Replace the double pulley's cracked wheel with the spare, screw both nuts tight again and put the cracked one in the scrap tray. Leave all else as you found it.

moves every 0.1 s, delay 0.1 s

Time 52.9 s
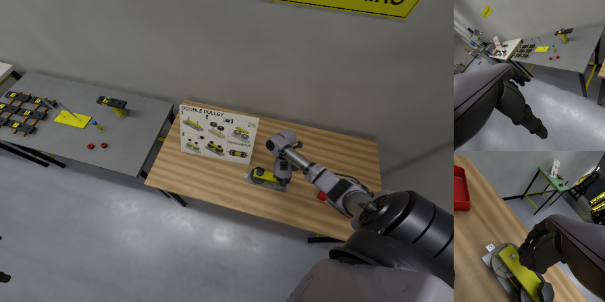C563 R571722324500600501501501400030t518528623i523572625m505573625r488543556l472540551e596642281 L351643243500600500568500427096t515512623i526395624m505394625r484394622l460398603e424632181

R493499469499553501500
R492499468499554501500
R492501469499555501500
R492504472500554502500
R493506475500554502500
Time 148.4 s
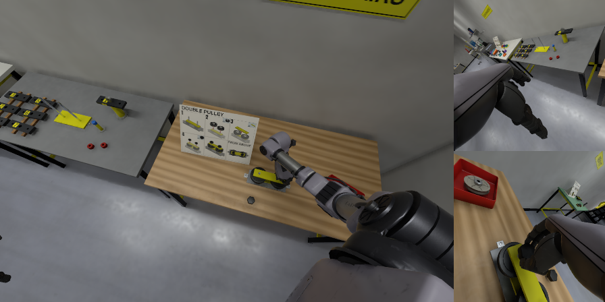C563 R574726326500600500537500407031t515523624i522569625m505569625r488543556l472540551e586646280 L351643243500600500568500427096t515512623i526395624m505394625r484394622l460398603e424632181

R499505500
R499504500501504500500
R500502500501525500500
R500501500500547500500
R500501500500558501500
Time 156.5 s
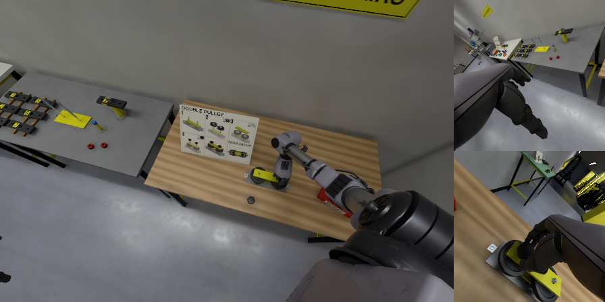C563 R573729326500600500483500402036t514522625i523573626m505572626r489540566l473538559e593642285 L351643243500600500568500427096t515512623i526395624m505394625r484394622l460398603e424632181

R502500500500549500500t505537485i498478493m500480491r500500497
R502499500500557500500t505541482i498477493m500479491r500500497l500500497
R502499499500560501500t506541482i498476492m500478491r500500497
R501499499500560501500t506539483i498477493m500479492r500500497l500500498
R501499499500558501500t506536486i498479494m500480493r500500497l500500498
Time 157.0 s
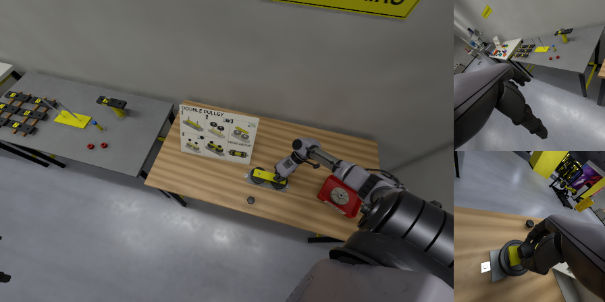C563 R574729326501600500411501454031t513525624i523571625m505570625r489540562l473538556e612632282 L351643243500600500568500427096t515512623i526395624m505394625r484394622l460398603e424632181

R501499499501553501500t506531489i499482495m500483494r500501497l500500498
R501500498501549500500t506526492i499485496m500486495r500501497l500501498
R501500498501544500500t505519495i499489497m500489496l500501498
R501500498501537501500t504515496i499491498m500491497r500501498l500501498
R500500498501533501500t503514496i499490498l500501498
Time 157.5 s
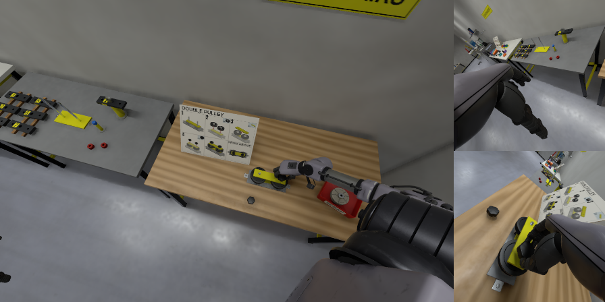C563 R574729326501600500408501540032t515524624i523572625m505570625r488541557l473539553e626625268 L351643243500600500568500427096t515512623i526395624m505394625r484394622l460398603e424632181

R500500498500531500500t503518495i499488497m500490496r500501499
R499500498500531500500t503527492i499484496m500486495r500501499l500501499
R499500498501532500500t504532489i498481495m500483494
R499499498501532500500t504534487i498480494m500482493
R498499498501532500500t504533488m500483493
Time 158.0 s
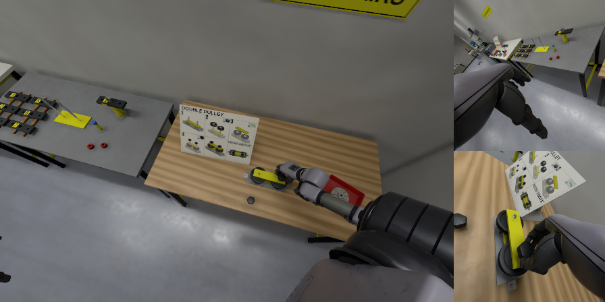C563 R574729326500600499444501583031t514524624i523572625m505570625r488543556l472540551e621632251 L351643243500600500568500427096t515512623i526395624m505394625r484394622l460398603e424632181

R498500498501538500500t505531489i498481495
R498500499501547500500t505529490i499483495m500484494
R498500499501554500500t505526492i499484496m500485495
R498500499500558499500t505525492i499485496m500487495
R498499500500559499500t505523493i499486497m500487496
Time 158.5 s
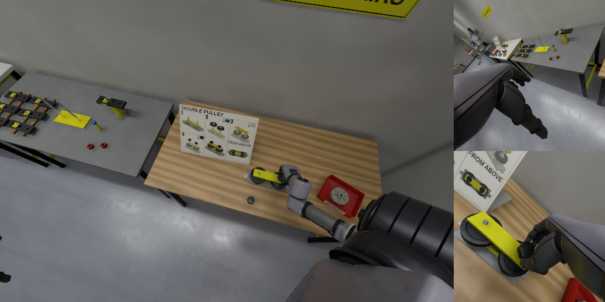C563 R574729326499600500521500598031t514524624i523572625m505570625r488543555l472540551e609640242 L351643243500600500568500427096t515512623i526395624m505394625r484394622l460398603e424632181

R497499500500560499500m500488496
R497500501500560499500t503522494
R497500501500559500500
R498499501500561500500t503521494i499487497m500489496
R498500502499560499500
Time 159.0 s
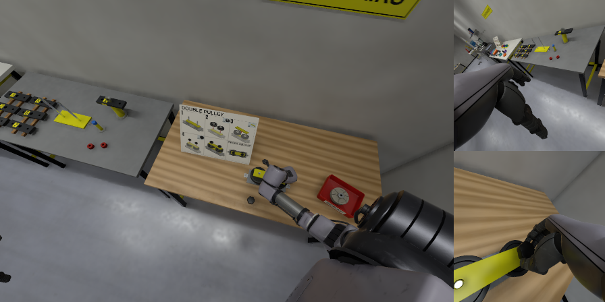C563 R573729326499600501596501527032t514524624i523571626m505569625r488543555l472540551e588651249 L351643243500600500568500427096t515512623i526395624m505394625r484394622l460398603e424632181

R498500502499559499500
R499499502499560500500t504524493i499486496m500488496
R499499502499548500500t504526492i499485496m500487495
R499499502499525500500m500486495
Rt504527492i499484496
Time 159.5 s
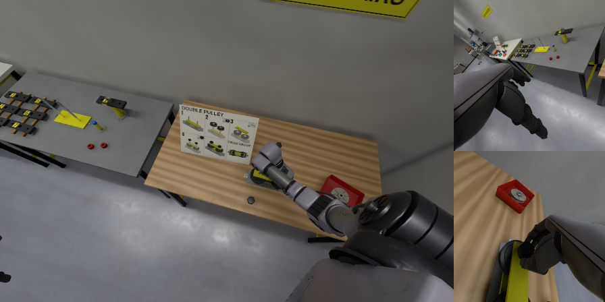C563 R573729326500600501578500438031t514524624i523571625m505569625r488543555l472540551e579651271 L351643243500600500568500427096t515512623i526395624m505394625r484394622l460398603e424632181

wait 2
Rt502514497i499492498m500493498
R499499501500499500500t500499500i500499500m500499500
R499499501500497500500i500501500m500501500
R499499501500491500500
R500500501500472500500t500499500i500500499
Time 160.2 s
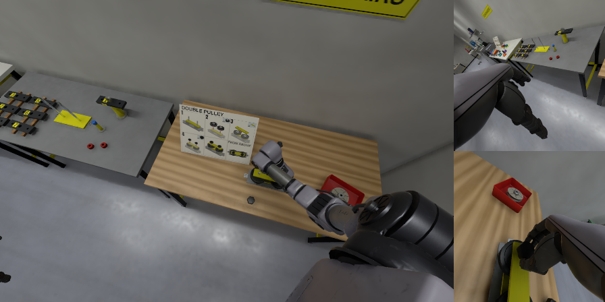C563 R573729326500600500578500438035t515522624i523573626m505571626r488543555l472540551e579650272 L351643243500600500568500427096t515512623i526395624m505394625r484394622l460398603e424632181

R500500500500452500500i500500499m500500499
R499500499500442500500t500495500i500504500m500503499r500500501
R500500499501440500500t500492500i501508500m500508499r500498505l500499504
R500500499501439500500m500508499r500497506
R501501498501440500500i500502500m500505500r500498507l500499505
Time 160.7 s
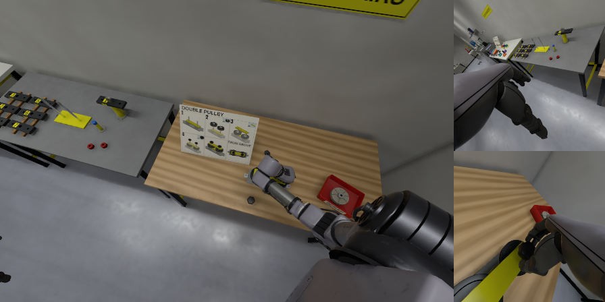C563 R573729326499600499599501513045t515518624i523578625m505577625r488542557l472540552e583652255 L351643243500600500568500427096t515512623i526395624m505394625r484394622l460398603e424632181

R501501498501440500500i500498500m500500501r500500505l500499504
R502500498501440501500r500500504l500499504
R502500498501440501500m500498500
R502500499501441501500
R501500499500446501500
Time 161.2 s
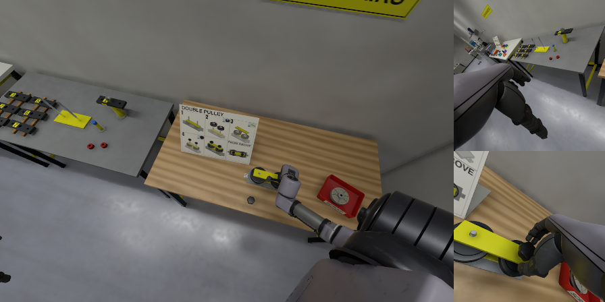C563 R573729326501600500534500594051t514514624i523579625m505580626r489540566l473538559e603644241 L351643243500600500568500427096t515512623i526395624m505394625r484394622l460398603e424632181

R502500500500453502500
R501500500500457502500
R502500500500462501500
R502499501499467501500t501501500
R502500501499469500500
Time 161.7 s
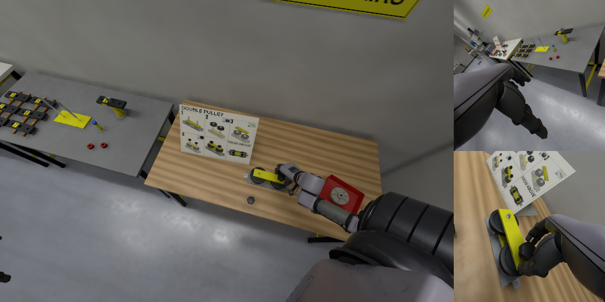C563 R574729325500600501451500587050t514514624i523579625m505579625r489540566l473538559e619634247 L351643243500600500568500427096t515512623i526395624m505394625r484394622l460398603e424632181

R501500501500468500500
R500500500499468500500
R500499500499467500500
R500499501499467500500
R500500501498462500500
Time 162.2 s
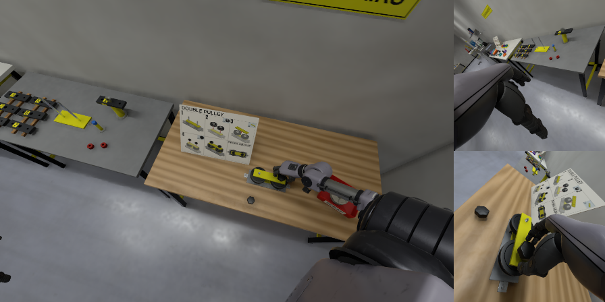C563 R574729326501600501411500546050t515515624i523579625m505579625r489540566l473538559e626627263 L351643243500600500568500427096t515512623i526395624m505394625r484394622l460398603e424632181

R500499501498454500500
R499498501498447501500
R499499501498443500500
R499499501498441500500
R499500500499439499500
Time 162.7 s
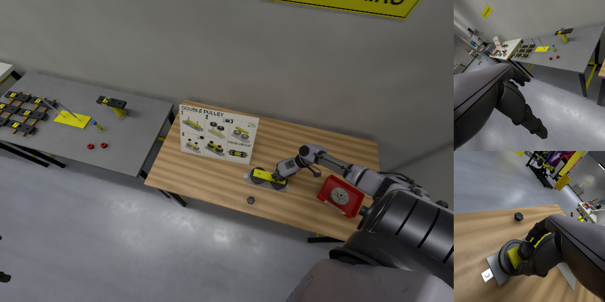C563 R574729326500600501406501465050t515515624i523579625m505579625r489540566l473538559e617629279 L351643243500600500568500427096t515512623i526395624m505394625r484394622l460398603e424632181

R500500500499440499500
R499500500499439498500
R499499500498451498500
R499499499498474498500
hold
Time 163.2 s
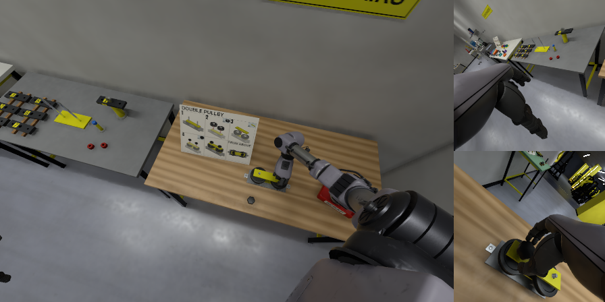C563 R573729327498600501483501401050t515515624i523579625m505579625r489540566l473538559e594641285 L351643243500600500568500427096t515512623i526395624m505394625r484394622l460398603e424632181

hold
hold
Rt500503500i500497500m500497500
Rt500507500i499494500m500494500
R500500500500501500500t500509500i499491500m500491500
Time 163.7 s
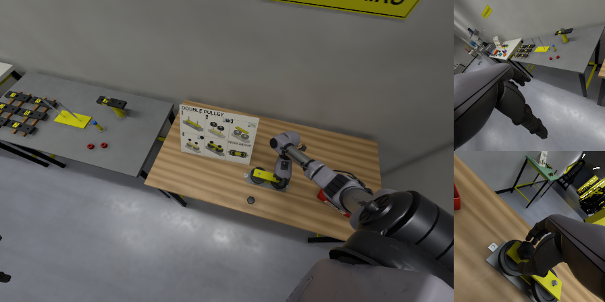C563 R573729327500600500490500400048t515515624i523578625m505579625r489540566l473538559e592642285 L351643243500600500568500427096t515512623i526395624m505394625r484394622l460398603e424632181

R500500500500503500500t500503500i500499500m500498500
R501500500500507500500t501516497i499493499m500493498r500500498l500500499
R501500500500514500500t503531490i499485496m500487495r500500497l500500497
R501500500500532500500t504540483i498479494m500481492r500500497
R501500499500549500500t505539483r500500497l500500498
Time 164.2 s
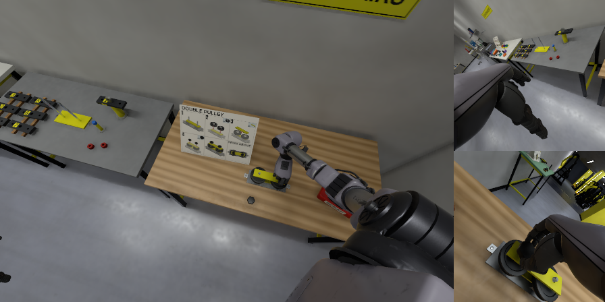C563 R574729327500600500479500402032t515524624i523572625m505571625r489540564l473538558e594641285 L351643243500600500568500427096t515512623i526395624m505394625r484394622l460398603e424632181

R501500499500557500500t506541482i498477493m500479492r500500497l500500498
R501500499500560501500t507540482r500500497l500500498
R501500498500560501500t506538484i498478494m500480493r500501497l500500498
R501500498500559501500t506535486i498480495m500483494r500501497l500501498
R501500498501554501500t505530489i499483496m500485495l500501498
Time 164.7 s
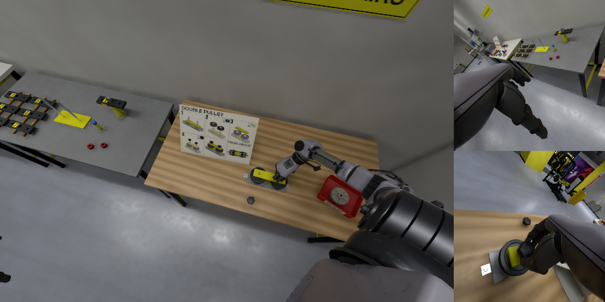C563 R574729326501600500407501463031t514525624i523571625m505570624r489540559l473538554e616630280 L351643243500600500568500427096t515512623i526395624m505394625r484394622l460398603e424632181

R501500498501549500500t505526492i499486497m500488496r500501498l500501498
R500501498500543500500t504520494i499488497m500490497l500501498
R500501498501538501500t504518495i499489497m500491497r500501499
R500500498501533500500t503517496i499489498r500501499l500501499
R500500498501531500500t503522494i499487497m500489497
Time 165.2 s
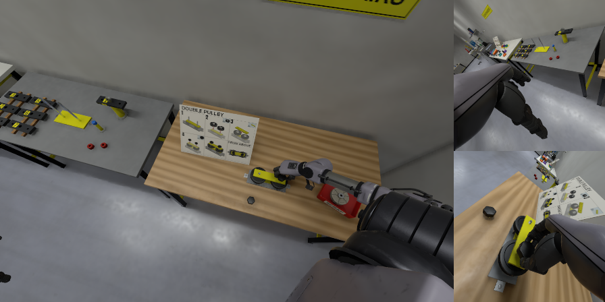C563 R574729326500600499411501545032t515524624i523572625m505570625r488542556l472540551e626626265 L351643243500600500568500427096t515512623i526395624m505394625r484394622l460398603e424632181

R500500498501532500500t504529490i499484496m500486495
R499500498501532500500i499483496
R498500498501531500500
R498500499501532500500
R498501499500538500500t505527491i499484496
